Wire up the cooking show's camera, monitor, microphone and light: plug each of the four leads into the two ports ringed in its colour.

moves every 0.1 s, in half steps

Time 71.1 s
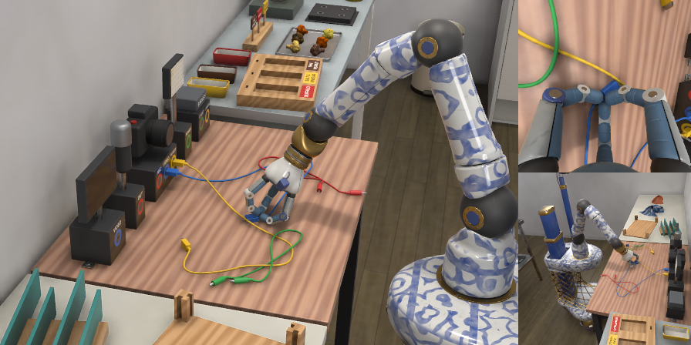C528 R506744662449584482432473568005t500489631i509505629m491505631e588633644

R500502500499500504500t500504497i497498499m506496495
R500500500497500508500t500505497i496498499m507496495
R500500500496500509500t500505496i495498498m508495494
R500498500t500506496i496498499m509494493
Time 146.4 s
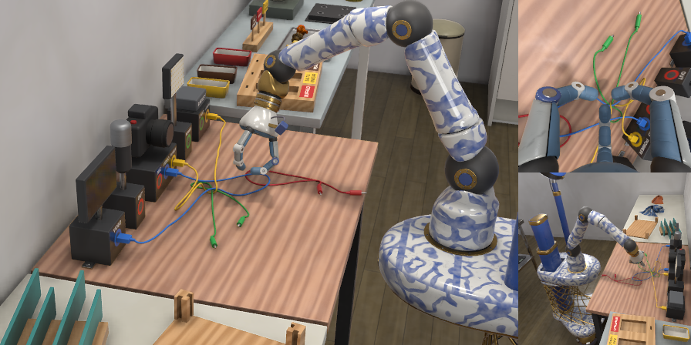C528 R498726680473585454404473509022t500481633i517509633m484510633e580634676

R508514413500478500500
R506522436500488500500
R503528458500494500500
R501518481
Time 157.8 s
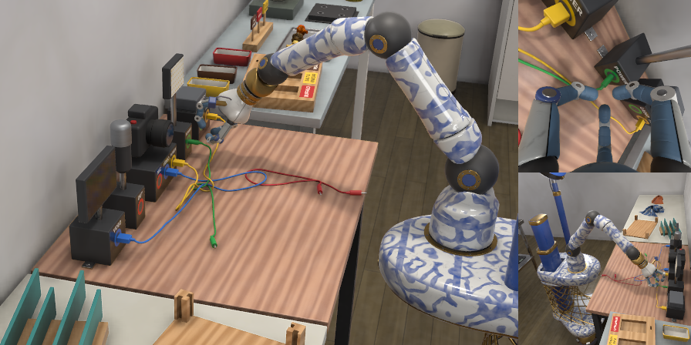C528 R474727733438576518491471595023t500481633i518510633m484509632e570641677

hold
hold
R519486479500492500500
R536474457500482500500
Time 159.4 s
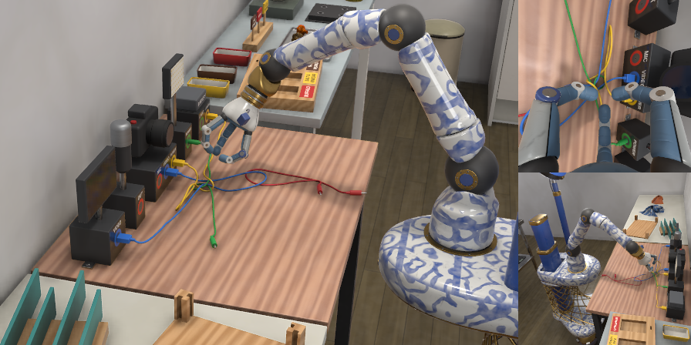C528 R480724695449580470422471556022t500481633i517510633m484509632e576637677

R500502458501464498500
R498502457501464498500
R498502457501464498500
R497502459501464498500
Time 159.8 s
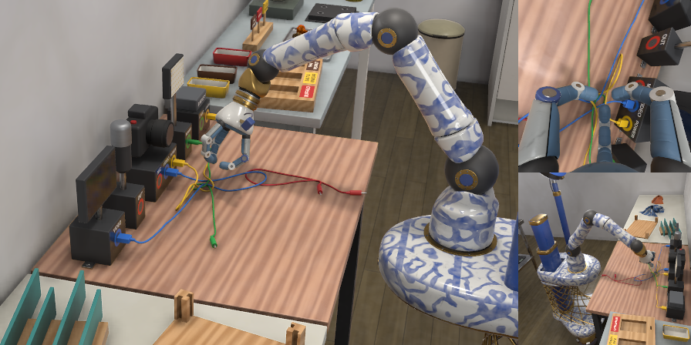C528 R480725685459581458410472533022t500481633i517510633m484509632e573639678

R498502457501464498500
R498502457503462500500
R499502456503462500500
R498502454501464498500
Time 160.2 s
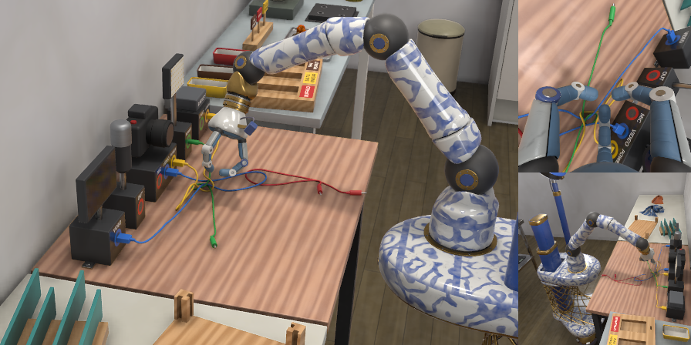C528 R481725676473582450404472506022t500481633i517510633m484509632e569642678

R499504453501464498500
R497502452503464500500
R499502450503464500500
R498502444503464500500
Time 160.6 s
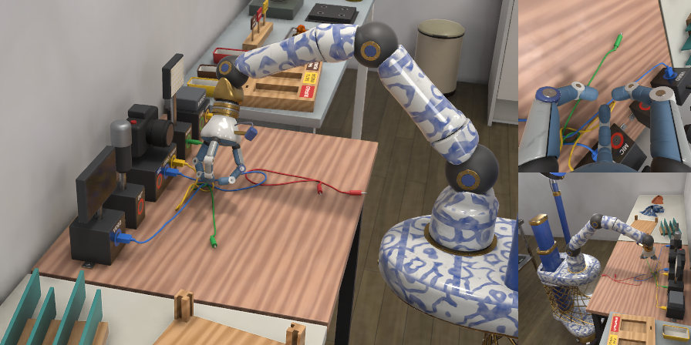C528 R481726665487583446406473480022t500481633i517510633m484509632e563646677

R498504440503464500500
R499506436503464500500
R498508430502466501500
R497514427502470501500
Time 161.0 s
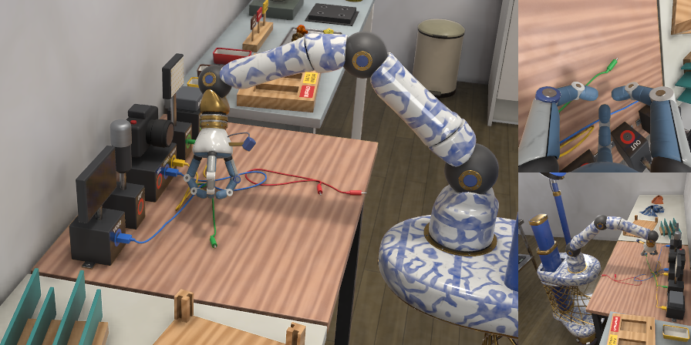C528 R481727650501584446415473456022t500481633i517510633m484509632e558651673

R500522441502482501500
R500528458
R501518481500498500500
R501506496
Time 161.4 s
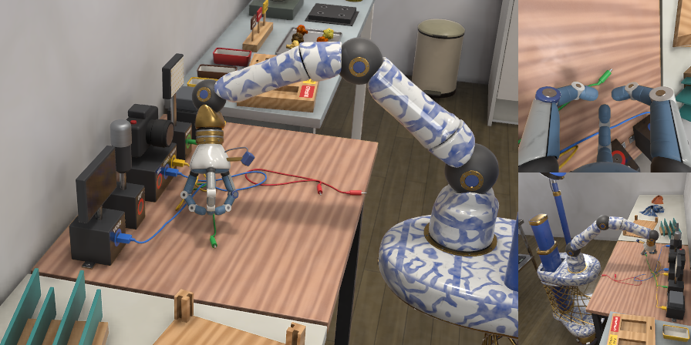C528 R481732643505585447417473450022t500481633i517510633m484509632e555653669

hold
hold
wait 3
R502518490
R505536482500498500500
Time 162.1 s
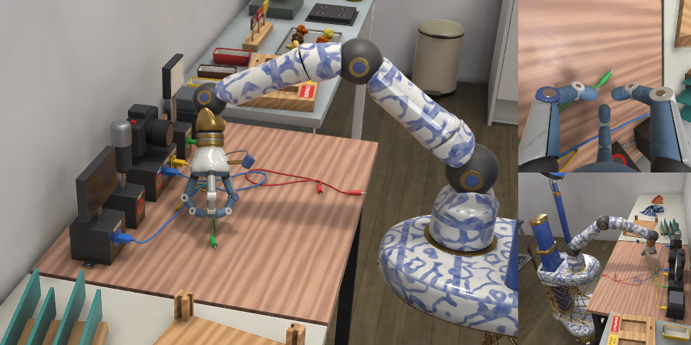C528 R481735641504585447417473450022t500481633i517510633m484509632e555653669

R505540479
R504534483500498500500
R503528485500498500500
R502524487
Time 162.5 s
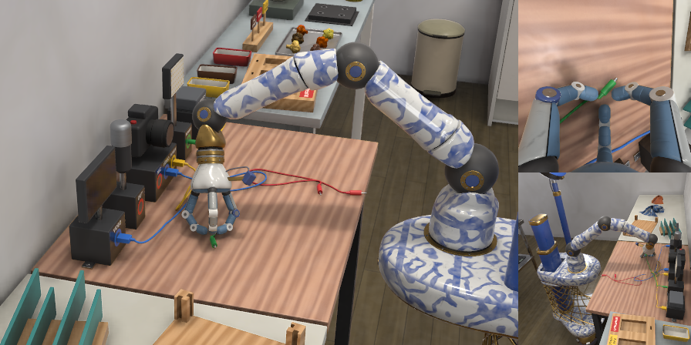C528 R482742638506585447418473449022t500481633i517510633m484509632e553655668

R501520491
R502516494
hold
R500508497
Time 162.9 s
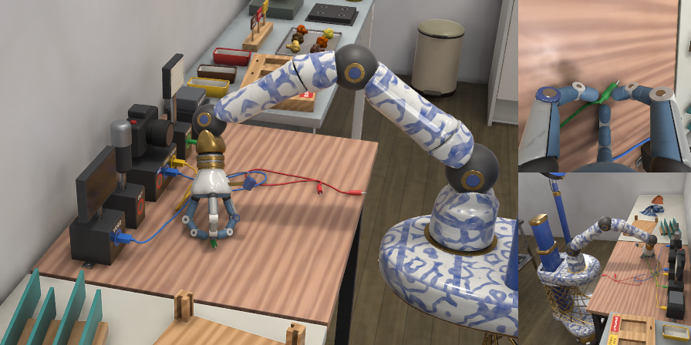C528 R482744637506585448418474449022t500482632i517510633m484510632e552656668

Rt500499501
hold
Rt500501501i497498500m502499501
R500504497t500504501i496497500m503498501
R501502498i496497500m504497501
Rt500504500i495497500m504497500
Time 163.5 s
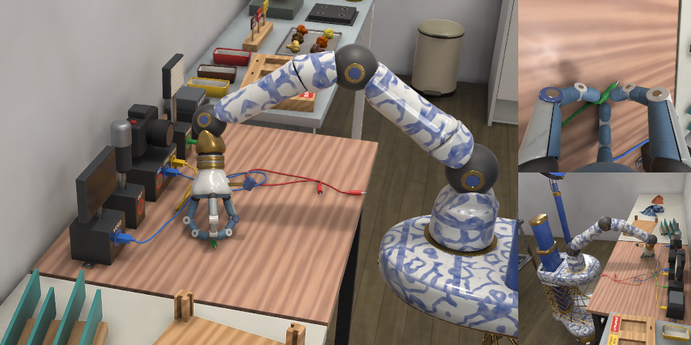C528 R482744637506585448418474449015t500485633i513508633m487508633e553655668

Rt500504500i495497500m504497500
Rt500504500i500500499m505497500
Rt500504500i501501500m505497500
Rt500501499i496498498m503498497
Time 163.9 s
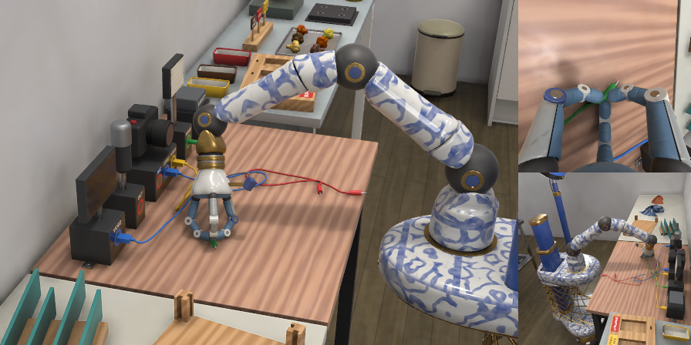C528 R482744637505585447418473449008t500489633i512507632m491506634e553655668

R500504500t500503497i493496497m505496495
R500502500497500500500t500504497
R502502501493500500500
R502502501491500499500
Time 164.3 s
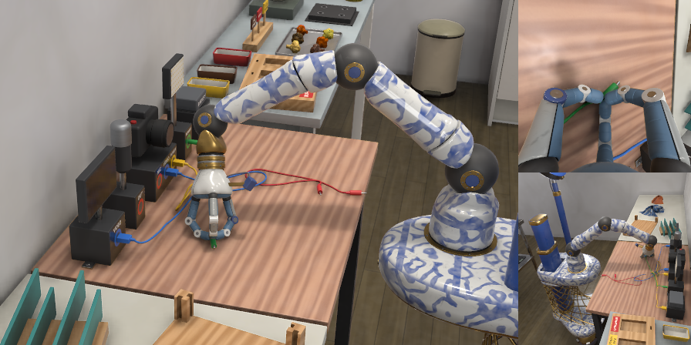C528 R482744637505583445418472450004t500489632i508504629m492506633e553656669

R500500500490500498500i497498500m505496496
Rt500504497i497498499m506495495
Rt500505497i497498499m507495495
R500498500i496498498m508494494
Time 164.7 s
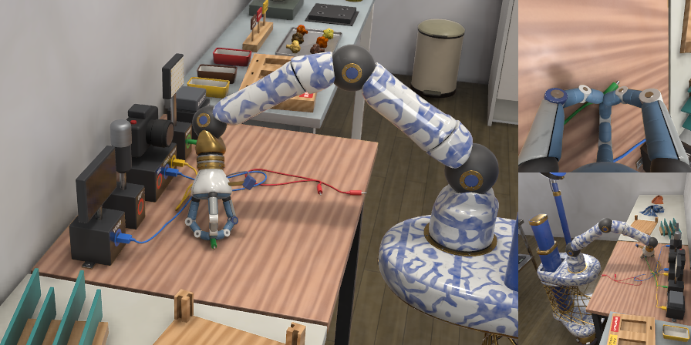C528 R482744637506581441418471451002t500490632i505503629m492506633e552657671

Rt500506497
Rt500507496i495497497m509493493
R500498500t500507495i494497496m510493492
Rt500508495i493496496m511492491
